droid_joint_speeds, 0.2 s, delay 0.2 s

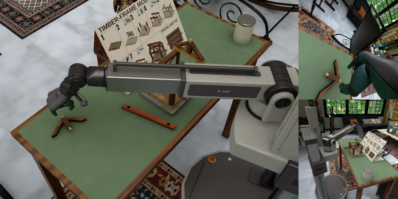R joints -26 93 239 -1 -61 -26, 768 344 126, 11 -25 -96, 68 73 -12, 28, tips 15 15 122, 15 80 123, 6 36 87, -8 32 78, -18 32 70. Torso joints 697. Base. Camera 113 916 1188, 27 -57 -78, -90 -43 0

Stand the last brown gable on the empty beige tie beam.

[0.08, -0.18, -0.044, 0.37, 0.33, -0.62, 0.70, 0.000, 0.000, 0.000, 0.000, 0.000, 0.000, 0.000, 0.000, 0.000, 0.000, 0.000, 0.000, 0.000, 0.000, 0.000, 0.000, 0.000, 0.000, 0.00]
